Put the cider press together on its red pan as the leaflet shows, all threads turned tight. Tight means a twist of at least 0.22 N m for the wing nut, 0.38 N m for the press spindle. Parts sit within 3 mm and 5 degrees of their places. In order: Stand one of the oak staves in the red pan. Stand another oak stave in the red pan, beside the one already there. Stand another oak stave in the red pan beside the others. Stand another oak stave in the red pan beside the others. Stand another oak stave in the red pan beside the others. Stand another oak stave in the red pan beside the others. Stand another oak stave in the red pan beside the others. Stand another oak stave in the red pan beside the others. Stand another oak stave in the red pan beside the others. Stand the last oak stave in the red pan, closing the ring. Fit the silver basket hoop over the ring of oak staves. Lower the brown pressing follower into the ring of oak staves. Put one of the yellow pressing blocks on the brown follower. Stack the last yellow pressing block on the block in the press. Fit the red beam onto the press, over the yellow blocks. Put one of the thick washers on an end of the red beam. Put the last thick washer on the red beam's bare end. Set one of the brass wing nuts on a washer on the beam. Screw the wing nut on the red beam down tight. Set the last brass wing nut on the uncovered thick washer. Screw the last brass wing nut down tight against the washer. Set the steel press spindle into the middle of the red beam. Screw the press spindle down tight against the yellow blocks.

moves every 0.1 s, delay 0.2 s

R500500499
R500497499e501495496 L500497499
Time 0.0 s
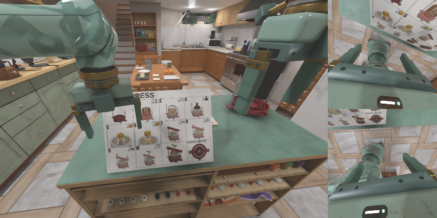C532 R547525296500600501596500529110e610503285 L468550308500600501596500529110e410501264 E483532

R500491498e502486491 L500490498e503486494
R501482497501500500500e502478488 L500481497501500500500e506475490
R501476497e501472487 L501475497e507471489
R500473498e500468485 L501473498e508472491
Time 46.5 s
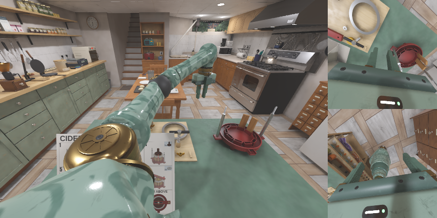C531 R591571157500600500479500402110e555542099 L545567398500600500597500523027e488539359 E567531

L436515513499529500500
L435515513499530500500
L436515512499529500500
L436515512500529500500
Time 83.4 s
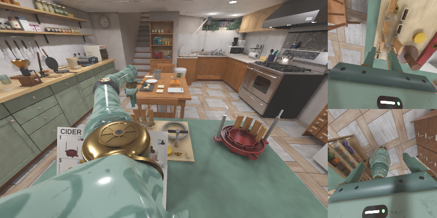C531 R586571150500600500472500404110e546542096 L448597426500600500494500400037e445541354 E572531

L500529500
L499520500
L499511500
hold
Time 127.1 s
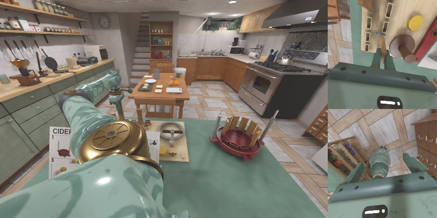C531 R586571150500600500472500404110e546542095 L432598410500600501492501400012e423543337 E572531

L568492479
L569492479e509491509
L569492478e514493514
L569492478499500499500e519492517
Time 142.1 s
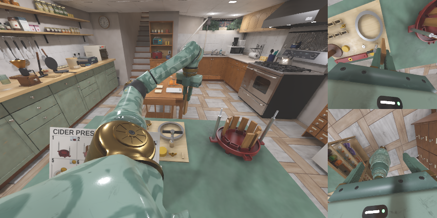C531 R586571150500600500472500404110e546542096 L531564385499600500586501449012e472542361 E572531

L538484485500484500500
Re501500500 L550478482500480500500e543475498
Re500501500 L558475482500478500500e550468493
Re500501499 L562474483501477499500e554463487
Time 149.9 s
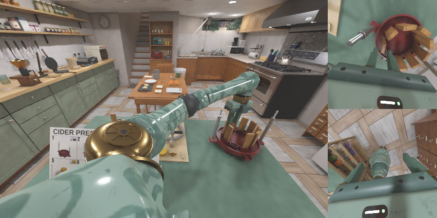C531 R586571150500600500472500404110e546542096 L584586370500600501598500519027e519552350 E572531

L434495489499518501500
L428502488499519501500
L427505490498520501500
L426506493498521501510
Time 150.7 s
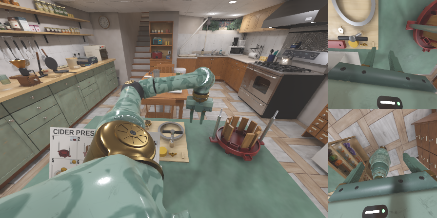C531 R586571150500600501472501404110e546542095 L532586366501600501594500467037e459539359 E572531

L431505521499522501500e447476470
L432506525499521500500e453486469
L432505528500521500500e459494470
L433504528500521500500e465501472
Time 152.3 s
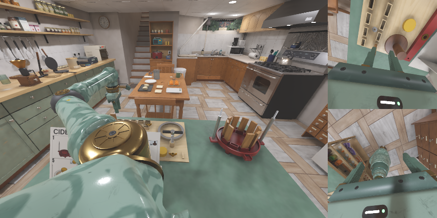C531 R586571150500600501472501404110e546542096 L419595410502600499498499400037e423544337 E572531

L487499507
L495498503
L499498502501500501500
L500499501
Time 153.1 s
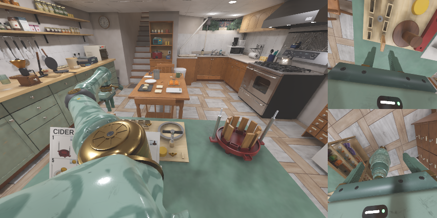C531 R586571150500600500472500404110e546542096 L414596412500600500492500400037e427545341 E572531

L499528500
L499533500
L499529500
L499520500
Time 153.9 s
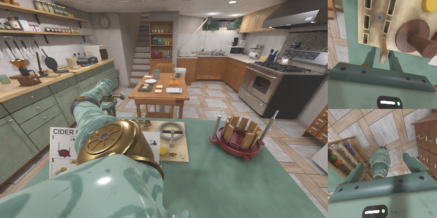C531 R586571150500600500472500404110e546542096 L414612412500600500493500400037e428552341 E572531

hold
hold
hold
L500499500
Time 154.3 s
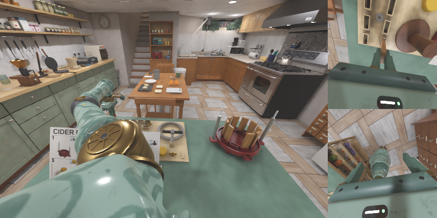C531 R586571150500600500472500404110e546542096 L414612412500600500492500400012e428552341 E572531

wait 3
L500491500
L500481500
L500473500
L503471498
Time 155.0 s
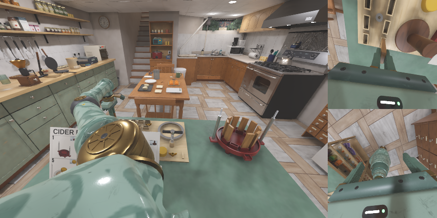C531 R586571150500600500472500404110e546542095 L414610412500600500492500400012e427550341 E572531

L515474491500501500500
L530480481500503500500
L545488471500505499500
L556494464499506499500
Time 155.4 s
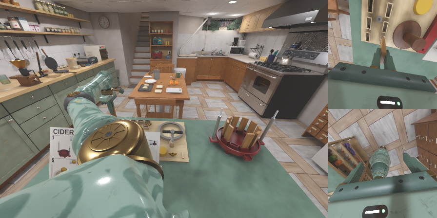C531 R586571150500600500472500404110e546542095 L420598409499600501490501401012e422546336 E572531

L561498461498507499500e486495482
L563499461498507499500e491496487
L562499461499507499500e495494493
L561499461499506499500e500491500
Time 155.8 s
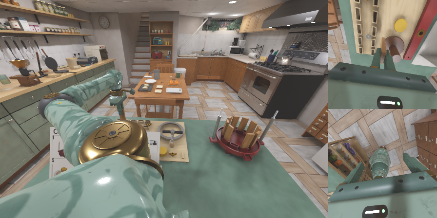C531 R586571150500600500472500404110e546542096 L441596396499600501482501402012e415544327 E572531

L562498461498506499500e504490506
L562498461498507499500e508491512
L562498461499507499500e514492518
L561499461499507499500e519491523
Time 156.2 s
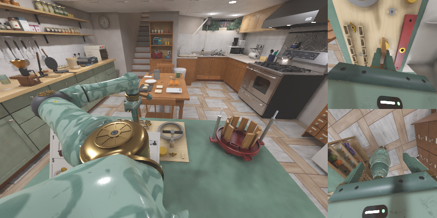C531 R586571150500600500472500404110e546542096 L466595380499600501473501404012e416540329 E572531

L561499461499507499500e525494528
L562498462499507499500e533495533
L563498463499506499500e539498536
L563498464499506499500e550504538
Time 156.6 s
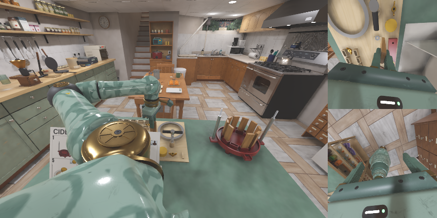C531 R586571150500600500472500404110e546542096 L491595364499600501464501407012e426537340 E572531

L565498469499507499500
L567498475500507499500
L570499482500507500500
L572498489500507500500
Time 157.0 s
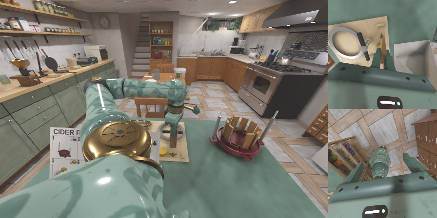C531 R586571150500600500472500404110e546542096 L521594350500600500454500411012e450539356 E572531

L572498498500507499500
L572497505500506498500
L571498512500506498500e567507498
L570498517501506499500
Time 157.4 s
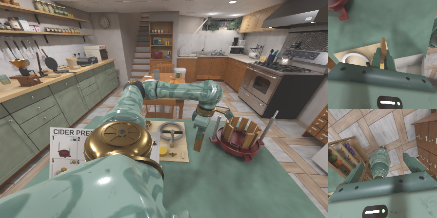C531 R586571150500600500472500404110e546542096 L547593348499600500447499416012e480545362 E572531

L570498521501506499500
L569497522501506498500
L564498521501505498500
L555501518502504498500
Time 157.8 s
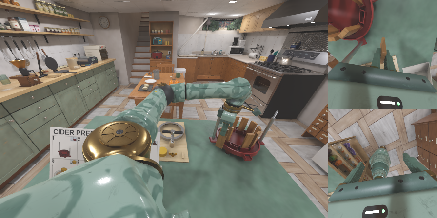C531 R586571150500600500472500404110e546542096 L576593355499600499440498420012e508547356 E572531

L534509511502503499500
L514514505
L502511502
L500504501
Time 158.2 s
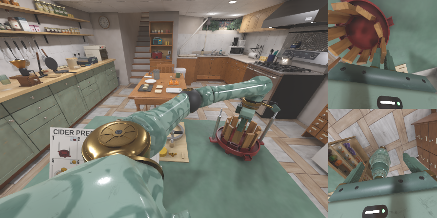C531 R586572150500600500472500404110e545542096 L595595361499600499435499424012e524549347 E572531

hold
hold
hold
hold
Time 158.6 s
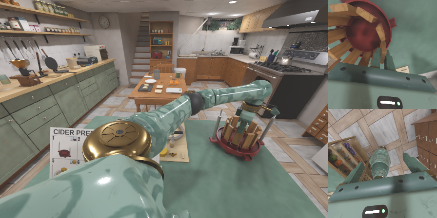C531 R586572150500600500472500404110e546542096 L595597361500600500435500424012e524549347 E572531

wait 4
L499501500
L498502501
L498503501
L499504501
L500505500
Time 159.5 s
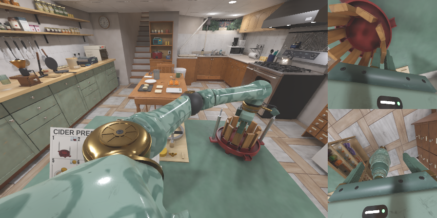C531 R586572150500600500472500404110e546542096 L595598361500600500435500424012e524550347 E572531

L500506500
L499505500
L499505500
L500505500
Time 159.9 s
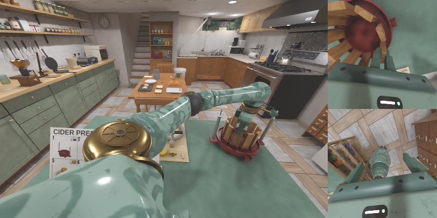C531 R586572150500600500472500404110e546542096 L595600361500600500435500424012e524551347 E572531

L500505500
L500505499
L499505500
L499505500
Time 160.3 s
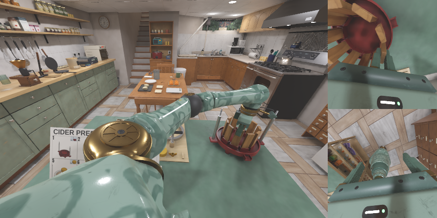C531 R586572150500600500472500404110e546542096 L595602361500600500435500424012e524552347 E572531

L499505500
L500505500
L500505500
L500505500
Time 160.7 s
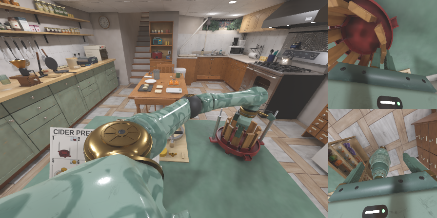C531 R586571150500600500472500404110e546542096 L595605361500600500435500424012e524553347 E572531

L500500500
hold
hold
hold
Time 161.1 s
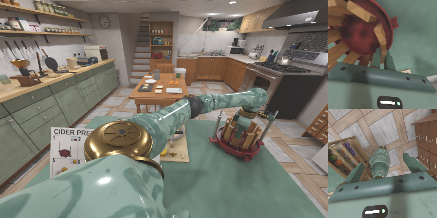C531 R586572150500600500472500404110e546542096 L595605361500600500435500424012e524553347 E572531

hold
hold
L500500500500500500515
hold
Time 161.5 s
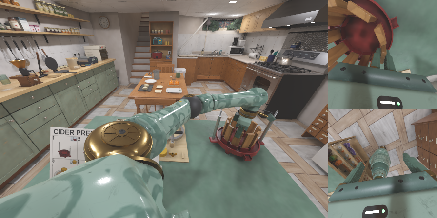C531 R586571150500600500472500404110e546542096 L595605361500600500435500424012e524553347 E572531

hold
L499494500
L499485500
L499477500
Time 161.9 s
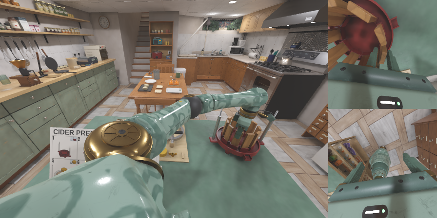C531 R586571150500600500472500404110e546542096 L595605361500600500435500424027e524553347 E572531

L499472499
L493468492500499500500
L482467480500496500500
L470468467500494500500
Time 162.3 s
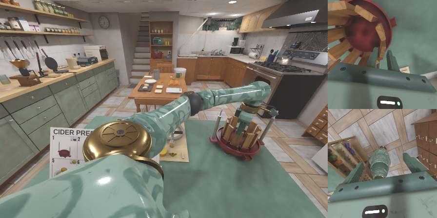C531 R586572150500600500472500404110e546542096 L594593360500600500436500423027e523548348 E572531

L462470457499493501500
L457472452499492501500
L456472451499491501500
L456472451499491501500
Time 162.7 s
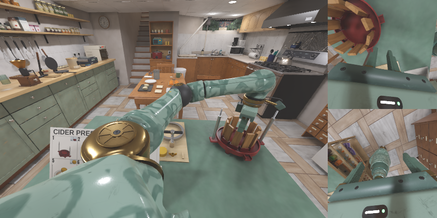C531 R586571150500600500472500404110e546542096 L582582346501600501442501418027e510541356 E572531

L457472451499491502500
L459474454499492502500
L463476458499493502500
L470481467499494502500
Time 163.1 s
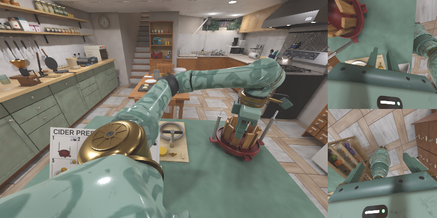C531 R586572150500600500472500404110e546542096 L563569324501600501454502411027e501532358 E572531

L478486476499495501500
L488492486
L495497494499499501500
hold
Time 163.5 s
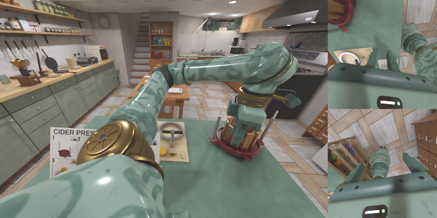C531 R586572150500600500472500404110e546542096 L554563314501600501460502408027e499526358 E572531

hold
R499498500 L499499500
R499493500e498490499 L499493500e496491499
R499485500e496480499 L499484500e494478498
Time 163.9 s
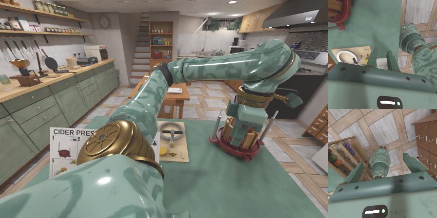C531 R586571150500600500472500404110e546542096 L553563313500600500461500408027e499526358 E572531

R499478500e496473499 L499477499e493469496
R499476500e497472499 L498476499e494468496
R500478500e497473499 L500478500e495471497
R500484501e498480500 L501483501e497478497
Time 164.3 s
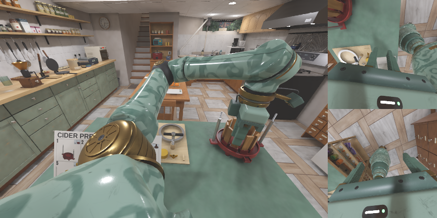C531 R588571151500600501472501404110e547539096 L555563314500600500461500408027e499522357 E572531

R501492501e499489500 L501493500e498488497
R500498500e500497500
Re500500500
hold
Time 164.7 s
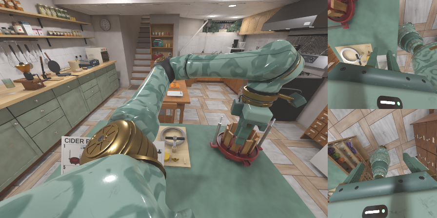C531 R590572152500600500472500404110e549540097 L557564315500600500461500408027e500522357 E572531

hold
hold
B500500503
B500500507
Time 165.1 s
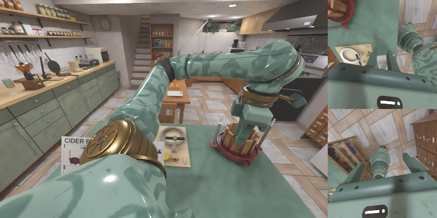C531 R590572151500600500472500404110e548540097 L557564314500600500461500408027e500522357 E572531

B500500513
B500500519
B500500525
B499499530
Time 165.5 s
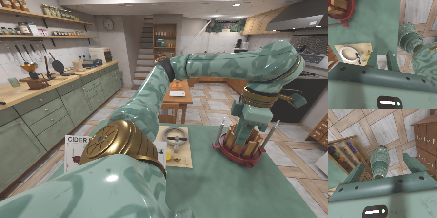C531 R590572151500600500472500404110e547540096 L557564315500600500461500408027e501522357 E572531

B499499536
L499499500 B500500541
B500500546
B499499552
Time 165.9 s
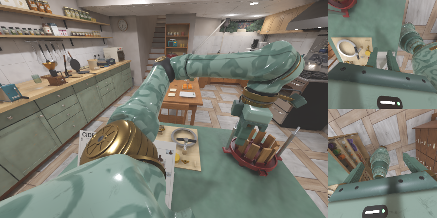C531 R590572152500600500472500404110e549540097 L557564315500600501461501408027e500522357 E572531

B499499557
B500499561
B500500565
B499500569
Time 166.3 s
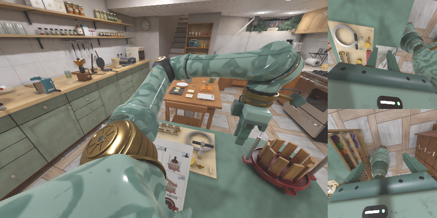C531 R590572151500600500472500404110e549540097 L557564315500600500461501408027e500522357 E572531

B499499572
B499499576
B499499579
B499499581
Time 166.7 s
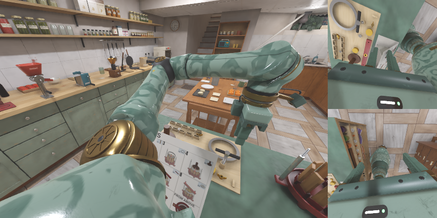C531 R590572151500600500472500404110e549540097 L557564315500600500461500408027e500522357 E572531

B500499583
B500499586
B499499588
B499499589
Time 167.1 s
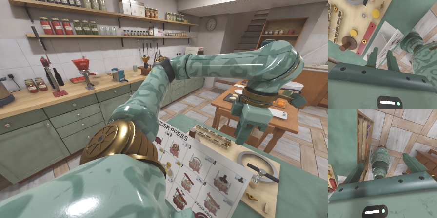C531 R590572151500600500472500404110e548540097 L557564315500600500461500408027e500522357 E572531

B499499589
B499499589
R500500500 B499499590
B499499590
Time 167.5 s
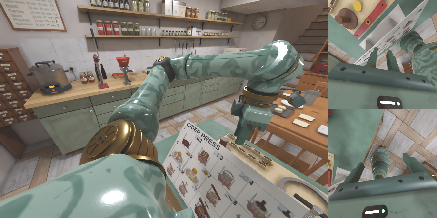C531 R590572151500600500472500404110e548540097 L557564315500600500461500408027e500522357 E572531

B499499588
B499499586
B500499585
B500499584
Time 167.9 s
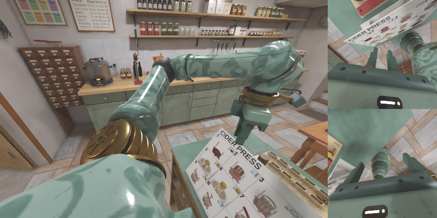C531 R590572151500600500472500404110e549540097 L557564315500600500461500408027e500522357 E572531

B499499581
B499499578
B499499576
B499499572
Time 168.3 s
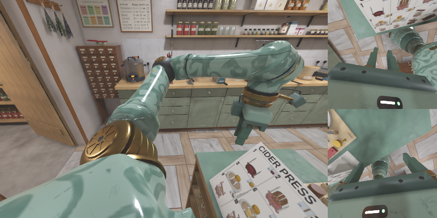C531 R590572151500600500472500404110e548540097 L557564315500600500461500408027e500522357 E572531

B499500568
B500500564
B500499560
B499499555
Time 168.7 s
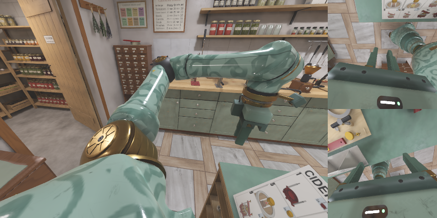C531 R590572151500600500472500404110e549540097 L557564315500600500461500408027e500522357 E572531

B499499551
B500500546
B500500540
B500500535
